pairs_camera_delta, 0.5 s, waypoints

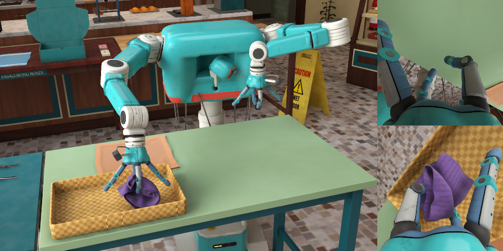R -151 188 1250, 5 100 -1, -25 2 97, 11, tips 0 -16 123, 92 0 112, 0 8 123, -92 0 112. L 272 -86 1680, 4 91 40, 16 39 -91, 26, tips 0 20 123, 96 0 108, 0 -20 123, -93 0 111. Base. Camera 1487, -4 -92 -40

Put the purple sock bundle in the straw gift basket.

R: position x=+1 y=+30 z=+2 rotation rx=+0.2 ry=+0.0 rz=+0.2 grip=-3 thumb thumb_x=+0 thumb_y=+2 thumb_z=-1 index index_x=+3 index_y=+0 index_z=-3 middle middle_x=+0 middle_y=-2 middle_z=-1 ring ring_x=-3 ring_y=+0 ring_z=-3 | L: position x=+0 y=-1 z=+1 rotation rx=+0.1 ry=+0.4 rz=+0.2 grip=+1 thumb thumb_x=+0 thumb_y=+0 thumb_z=+0 index index_x=+0 index_y=+0 index_z=+0 middle middle_x=+0 middle_y=-1 middle_z=+0 ring ring_x=-3 ring_y=+0 ring_z=-3 | base forward=+0 left=+0 turn_left=+0.0
